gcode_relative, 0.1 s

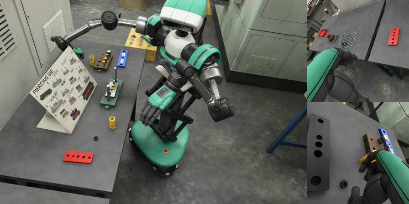R 470 -505 918, -1 1 -100, -97 -25 1, 19, tips 17 23 106, 17 71 108, 6 44 74, -10 40 66, -21 39 60. L 500 338 1189, 0 0 -100, -100 0 0, 96, tips 15 12 123, 21 -106 124, 4 -106 125, -13 -107 122, -28 -104 102. Base. Camera 930 758 1849, -50 -50 -70, -78 62 11

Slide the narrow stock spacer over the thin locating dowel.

T1 G91 G1 X-0.3 Y-0.6 Z-9.7 A0.0 B0.0 C0.0 S18.9
